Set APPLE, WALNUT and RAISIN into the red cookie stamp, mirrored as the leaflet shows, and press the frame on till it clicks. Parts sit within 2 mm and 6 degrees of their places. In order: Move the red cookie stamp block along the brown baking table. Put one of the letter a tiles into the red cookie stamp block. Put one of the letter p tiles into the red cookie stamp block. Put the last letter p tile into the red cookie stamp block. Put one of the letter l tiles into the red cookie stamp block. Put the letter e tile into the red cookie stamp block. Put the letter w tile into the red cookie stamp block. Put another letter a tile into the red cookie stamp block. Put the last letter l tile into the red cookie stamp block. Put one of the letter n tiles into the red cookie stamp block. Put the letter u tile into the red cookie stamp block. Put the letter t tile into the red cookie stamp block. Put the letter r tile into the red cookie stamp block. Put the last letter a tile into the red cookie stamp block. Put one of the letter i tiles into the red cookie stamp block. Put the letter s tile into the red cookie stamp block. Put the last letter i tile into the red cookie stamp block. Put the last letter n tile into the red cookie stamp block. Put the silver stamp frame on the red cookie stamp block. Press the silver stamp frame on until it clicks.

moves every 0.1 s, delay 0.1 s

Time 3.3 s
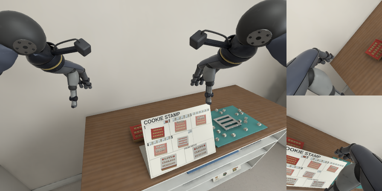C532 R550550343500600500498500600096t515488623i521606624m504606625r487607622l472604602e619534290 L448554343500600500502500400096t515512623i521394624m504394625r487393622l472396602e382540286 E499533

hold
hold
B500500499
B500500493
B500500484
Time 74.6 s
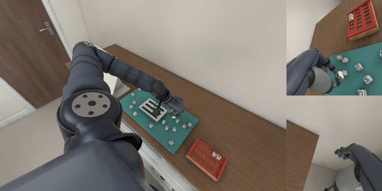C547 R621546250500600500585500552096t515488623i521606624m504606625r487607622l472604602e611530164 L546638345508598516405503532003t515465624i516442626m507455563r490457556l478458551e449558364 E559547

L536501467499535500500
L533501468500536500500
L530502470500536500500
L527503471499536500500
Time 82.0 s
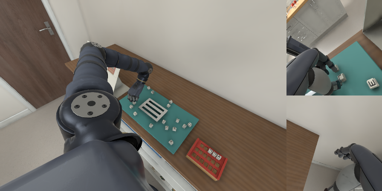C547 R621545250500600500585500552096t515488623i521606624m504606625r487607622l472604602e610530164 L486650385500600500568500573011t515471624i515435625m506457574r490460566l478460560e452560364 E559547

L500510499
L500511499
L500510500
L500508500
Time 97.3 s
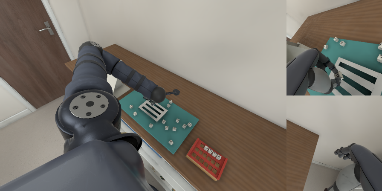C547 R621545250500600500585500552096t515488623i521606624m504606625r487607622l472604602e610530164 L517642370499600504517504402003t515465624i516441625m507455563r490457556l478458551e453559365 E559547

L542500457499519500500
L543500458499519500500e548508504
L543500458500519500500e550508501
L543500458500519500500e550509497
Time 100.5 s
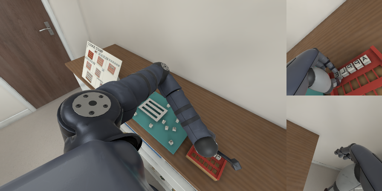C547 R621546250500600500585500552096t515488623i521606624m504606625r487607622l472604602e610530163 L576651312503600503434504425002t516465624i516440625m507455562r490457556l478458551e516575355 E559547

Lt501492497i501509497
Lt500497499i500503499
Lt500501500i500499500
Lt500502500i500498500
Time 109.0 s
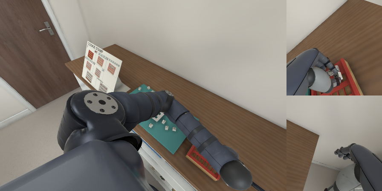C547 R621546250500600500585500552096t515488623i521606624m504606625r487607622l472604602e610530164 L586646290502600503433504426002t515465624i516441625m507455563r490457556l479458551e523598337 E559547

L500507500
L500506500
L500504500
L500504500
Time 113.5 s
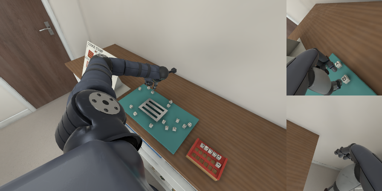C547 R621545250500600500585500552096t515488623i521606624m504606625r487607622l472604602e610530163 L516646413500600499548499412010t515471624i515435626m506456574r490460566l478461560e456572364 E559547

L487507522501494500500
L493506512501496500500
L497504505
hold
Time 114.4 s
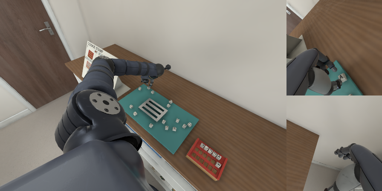C547 R621545250500600500585500552096t515488623i521606624m504606625r487607622l472604602e610530164 L511651422500600500555500417010t515471624i515435626m506456574r490460566l478461560e459574364 E559547

L500510501
L500507500
L500505499
hold
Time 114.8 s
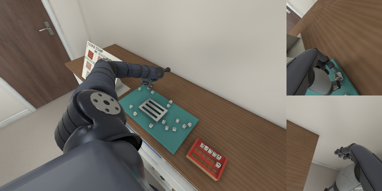C547 R621545250500600500585500552096t515488623i521606624m504606625r487607622l472604602e610530163 L511655422500600500556500417010t515471624i515435626m506456574r490460566l478461560e460576363 E559547

hold
Lt500496500i500506500
Lt500495500
Li501507500
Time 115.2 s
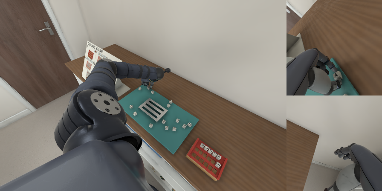C547 R621545250500600500585500552096t515488623i521606624m504606625r487607622l472604602e610530164 L511656422500600500556500417008t515469624i515437626m506456574r490460566l478461560e460576363 E559547

Li501504498
Lt501493498i502509497m500500498r500500499l501500498
Li501508497m500500497r500500497
Lt501490497i501508498l501500497
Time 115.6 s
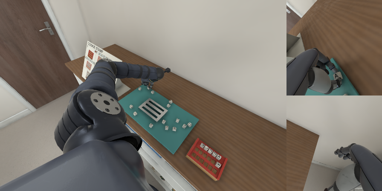C547 R621545250500600500585500552096t515488623i521606624m504606625r487607622l472604602e610530164 L511656422500600500556500417006t515469625i516440625m506456573r490460565l479461559e460576363 E559547

Lm500500497r500500497
Lm500500497l500499498
Lt501492498m500500497r500499498
hold
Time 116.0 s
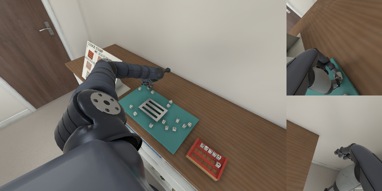C547 R621545250500600500585500552096t515488623i521606624m504606625r487607622l472604602e610530164 L511656422500600500556500417005t515467624i516440626m506456570r490460562l479460556e460576363 E559547

L500499500
L500491500
L500482500
L502481496501501501500t501492498i501508498m500500499r500499498l500500498
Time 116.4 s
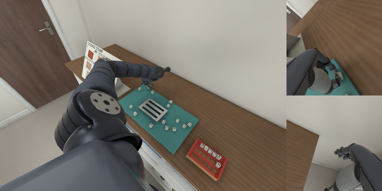C547 R621545250500600500585500552096t515488623i521606624m504606625r487607622l472604602e610530163 L511653422500600501556501417003t515466624i516441625m506456569r490459561l479460556e460576363 E559547

L506484489503503502500t501491497i501509497m500500498l500499498e498491502
L512487478502506502500t501489497i501510497m500500497r500499498
L518488468501510501500t502488496i502512496m500500497r499499498l500499498
L523491458500513500500
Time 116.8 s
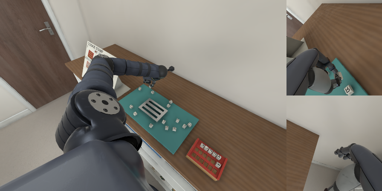C547 R621546250500600500585500552096t515488623i521606624m504606625r487607622l472604602e610530164 L515646415498600503550504414003t515466624i516442625m506456566r490458559l478459554e458572364 E559547

L527493450500514500500t502487496i502512496m500499498r500499498l500499498
L529495447500515500500
L529497447499516500500
L528498447499516500500
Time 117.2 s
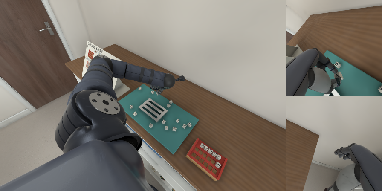C547 R621546250500600500585500552096t515488623i521606624m504606625r487607622l472604602e610530164 L527643393499600504529505405003t516466624i516442625m506455564r490457557l478458552e457572364 E559547

L529498447499515500500e517509501
L529498447500515500500e522511501
L530498447500516500500e525515499
L530500447499516500500e528517497
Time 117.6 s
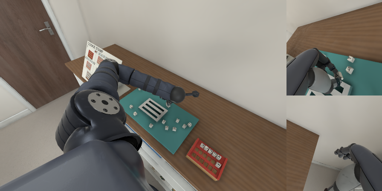C547 R621545250500600500585500552096t515488623i521606624m504606625r487607622l472604602e610530164 L540642369500600505506505400003t516466624i516442625m506455564r490457557l478458551e465577364 E559547

L530500447499516500500e532518495
L529500447500516500500e535518493
L529500447500515500500e537518491
L529500447500515500500e539518488
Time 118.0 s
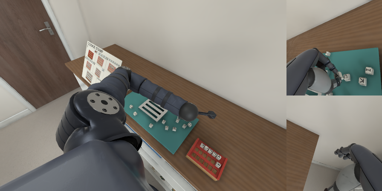C547 R621545250500600500585500552096t515488623i521606624m504606625r487607622l472604602e610530164 L554642346501600504481504402003t516466624i516442625m506455564r490457557l478458551e478585362 E559547

L529501447500516500500e540516486
L529501447499516500500e540514483
L529501447499516500500e540513480
L529502447500516500500e541512478
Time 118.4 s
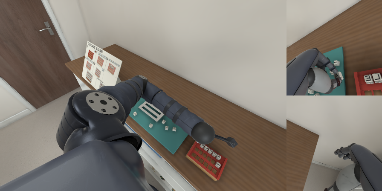C547 R621546250500600500585500552096t515488623i521606624m504606625r487607622l472604602e610530164 L567642322501600504458504409003t516466624i516442625m506455564r490457557l478458551e496592356 E559547

L528503448500515500500e539510476
L525503454499513500500e533507477
L521503462499511499500e526505480
L515504473500509499500
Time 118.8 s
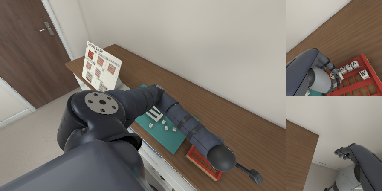C547 R621546250500600500585500552096t515488623i521606624m504606625r487607622l472604602e610530164 L579644300502600503439504421003t516466624i516442625m506455564r490457557l478458551e514597345 E559547

L509504483500506500500
L504504491
L501503497
L500502499
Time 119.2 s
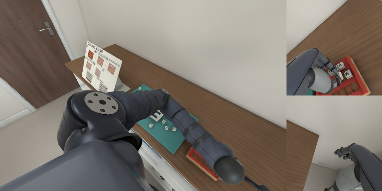C547 R621545250500600500585500552096t515488623i521606624m504606625r487607622l472604602e610530164 L583645293502600503434504425003t516466624i516442625m506455564r490457557l478458551e520598340 E559547

hold
L500500500
Lt500488496m500500499r499500499l500500499
hold
hold
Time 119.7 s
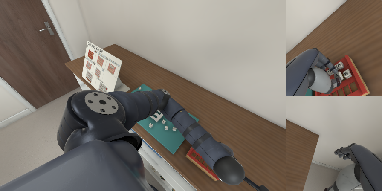C547 R621545250500600500585500552096t515488623i521606624m504606625r487607622l472604602e610530164 L583646293502600503434504425003t516466624i516442625m506455564r490457557l478458551e519598340 E559547

L500504502500502499500
L500508503500503499500
L500508502500502500500
L500507501
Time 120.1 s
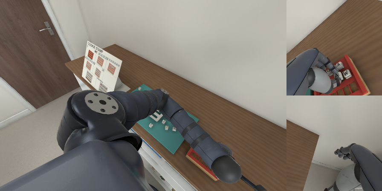C547 R621545250500600500585500552096t515488623i521606624m504606625r487607622l472604602e610530164 L583647294503600503432504427003t515466624i516442625m506455563r489457556l478458551e518599341 E559547

L500506500
L500505499
L500504500
L499504500
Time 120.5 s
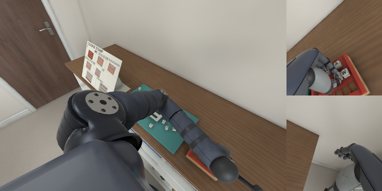C547 R621545250500600500585500552096t515488623i521606624m504606625r487607622l472604602e610530164 L583650294503600503432504427003t515466624i516442625m506455563r489457556l478458551e518599340 E559547

hold
hold
Lt501491497i502509497
Lt500497499i500503499
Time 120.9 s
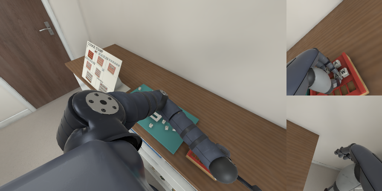C547 R621545250500600500585500552096t515488623i521606624m504606625r487607622l472604602e610530164 L583651294503600503432504427003t515466624i516442625m506455563r489457556l478458551e517600340 E559547

Lt500501500i500499500
Lt500502500i499498500
Lt500503500i500497500
L500501501t500504500i499496500
hold
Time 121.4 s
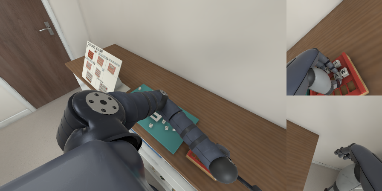C547 R621545250500600500585500552096t515488623i521606624m504606625r487607622l472604602e610530164 L583651294503600503432504427007t515469624i516439625m506455563r489457556l478458551e517600340 E559547

Lt500503500
L500498500i500499500
L500490500498500501500
L500482501497501503500t500499500i500499500m500501503r500501502l501501502e503490506
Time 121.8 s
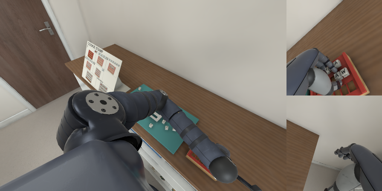C547 R621545250500600500585500552096t515488623i521606624m504606625r487607622l472604602e610530164 L583650294502600503432503427011t515472624i515437626m506455563r489457556l478458551e517600340 E559547

L497485505498505502500t500499500r501503504l500501503e498487511
L493493510499510501500m500501507r500502506l501502506
L486497520500517500500m500500505r500501504l500501504
L479497531500523500500
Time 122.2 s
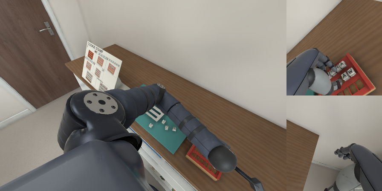C547 R621546250500600500585500552096t515488623i521606624m504606625r487607622l472604602e610530164 L581645298500600500424500435011t515471624i515435626m506456568r490460561l478460555e515595346 E559547

L471497541500527500500m500500502r500500502l500500502
L465498548500529500500m500500502e427461538
L462499550499526500500m500500502r500500502e423457529
L461498549499522500500m500500502r500500502l501500501e426459517
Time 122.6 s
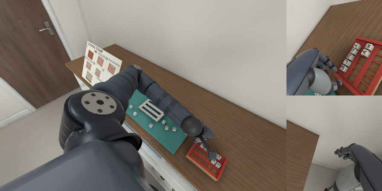C547 R621545250500600500585500552096t515488623i521606624m504606625r487607622l472604602e610530163 L567644316500600501404500471011t515471624i515435626m507456571r490460563l478460558e490583362 E559547

L459498547499518500500m500500502r500500502l501500501
L458499546499513500500r500500502
L455500544500507500500m500500502l500501501
L453500542500503500500
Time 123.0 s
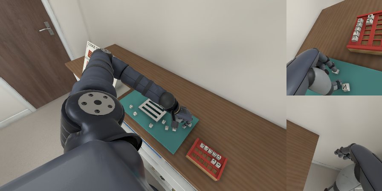C547 R621546250500600500585500552096t515488623i521606624m504606625r487607622l472604602e610530164 L549644337500600500400500495011t515471624i515435626m507456573r490460566l479460559e459566365 E559547

L450500539500498500500
L449500535500493500500
L447501530500488500500
L444502526500483500500e460480474
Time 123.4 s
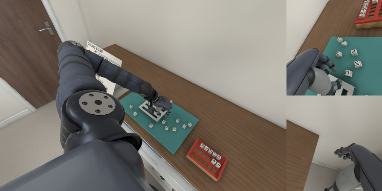C547 R621545250500600500585500552096t515488623i521606624m504606625r487607622l472604602e610530163 L526644353501600500401501489011t515471624i515435626m507456574r490460566l478461559e436556358 E559547

L442503521500478500500e460484469
L442504517500475501500e461492465
L447506511500475501500
L457507505500476500500
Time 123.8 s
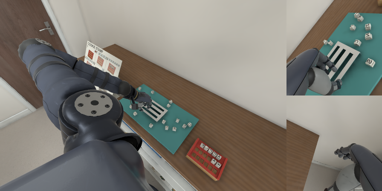C547 R621545250500600500585500552096t515488623i521606624m504606625r487607622l472604602e610530164 L501645362500600500410500456011t515471624i515435626m507456574r490460566l478461559e418548344 E559547

L470509501500481500500
L481509500500488500500
L491507500500494501500
L498504500
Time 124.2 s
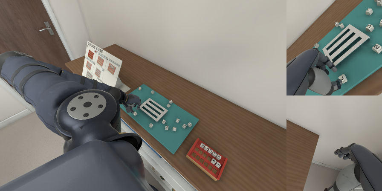C547 R621545250500600500585500552096t515488623i521606624m504606625r487607622l472604602e611530164 L489649363501600500424501435011t515471624i515435626m507456574r490460566l478461559e408552331 E559547

L500502500
hold
L499500500
hold
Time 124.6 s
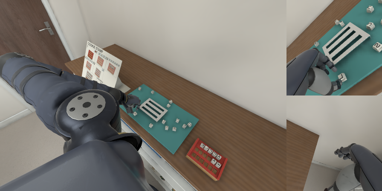C547 R621545250500600500585500552096t515488623i521606624m504606625r487607622l472604602e610530164 L488650363500600500425500434011t515471624i515435626m507456574r490460566l478461559e407553331 E559547

L500500500
L501505500
L501510500
L500511500
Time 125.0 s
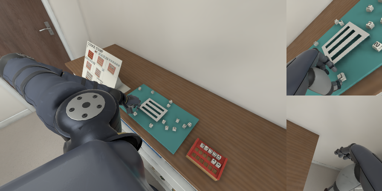C547 R621545250500600500585500552096t515488623i521606624m504606625r487607622l472604602e610530164 L488651363500600500425500434011t515471624i515435626m507456574r490460566l478461559e408554331 E559547

L500510500
L500507500
L500505500
hold
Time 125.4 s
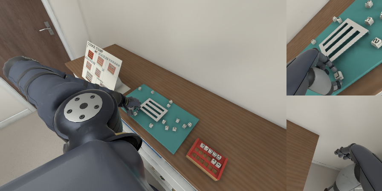C547 R621545250500600500585500552096t515488623i521606624m504606625r487607622l472604602e610530164 L488655363500600500425500434011t515471624i515435626m507456574r490460566l478461559e409557332 E559547

hold
Lt500497501i501505500
Lt500496501i501506500
Lt500496500i501506500
Lt500498499i500503499
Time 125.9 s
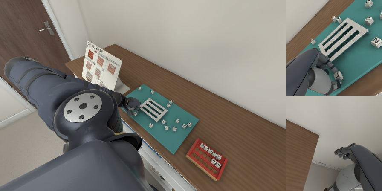C547 R621545250500600500585500552096t515488623i521606624m504606625r487607622l472604602e610530164 L488656363500600500425500434007t515470625i516438626m507456574r490460566l478461559e409557333 E559547

Lt500493498i500507498m500500499r500500499
Lt501492497i501508497m500500497r500500497l501499498
Lt501492498
Lm500500497r500500497l501500497
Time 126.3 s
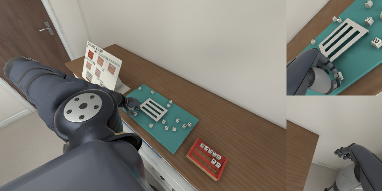C547 R621545250500600500585500552096t515488623i521606624m504606625r487607622l472604602e610530164 L488655363500600500425500434004t515467624i516442625m507456573r490460564l479461558e409557333 E559547

Lt501492498i501507498m500500497r500500497l500500498
Lt501490498i501508498m500500497l500500498
Lt501489497i501509497m500500497r500500497l500500498
L499499500t501488497i502510497m500500497l501499498
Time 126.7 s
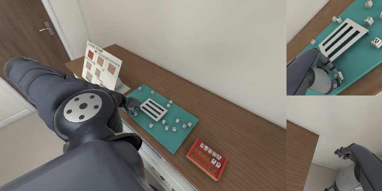C547 R621545250500600500585500552096t515488623i521606624m504606625r487607622l472604602e610530164 L488655363500600500425500434003t515467624i516442625m507456569r490460561l479460555e409557333 E559547

L500491500t501487496i502512496m500500497r500499497l501499498
L501482500
L505482499501499498500i502513496m500500497r500499498l500500498
L512486498503500497500
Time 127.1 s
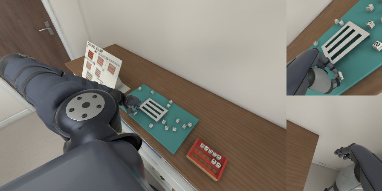C547 R621545250500600500585500552096t515488623i521606624m504606625r487607622l472604602e610530163 L489650363500600500425500434002t515466624i516442625m507456566r490459558l479459553e408554331 E559547

L524488497502500498500
L535490495m500499498r500499499l500499499
L547491491500499500500e533502541
L554492487500498500500e551495554
